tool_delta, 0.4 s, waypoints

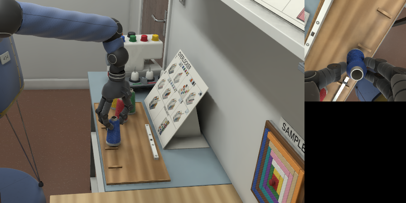R -82 799 1415, 0 100 0, -81 0 -59, 32, tips 0 -27 176, 15 27 178, -15 29 178. Base. Camera 905, 3 45 89, 100 -8 0

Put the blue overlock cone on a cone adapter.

R482489433500500500485t500512496i500491497m500490497
